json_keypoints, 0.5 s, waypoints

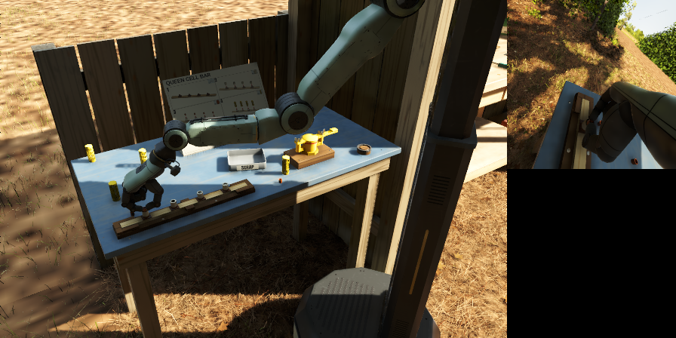R 684 399 887, 0 0 -100, 83 55 0, 0, tips 22 41 128, 25 67 130, 8 53 78, -14 50 70. Base. Camera -4 1171 1641, 33 -78 -53, -93 -38 -2
{"arm": {"points": [683.6, 399.5, 1007.5, 675.3, 393.8, 887.5, 692.2, 405.0, 887.5], "thumb": [22.4, 41.0, 128.2], "index": [24.6, 67.4, 130.1], "middle": [8.0, 53.4, 78.4], "ring": [-13.6, 50.3, 69.8]}, "base": [0.0, 0.0, 0.000]}

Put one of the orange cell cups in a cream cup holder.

{"arm": {"points": [683.5, 399.4, 1006.9, 673.8, 392.8, 886.9, 693.3, 405.8, 886.9], "thumb": [22.2, 38.5, 128.4], "index": [24.6, 69.5, 130.2], "middle": [8.0, 53.5, 78.4], "ring": [-13.5, 50.3, 69.7]}, "base": [0.3, 0.0, 0.000]}
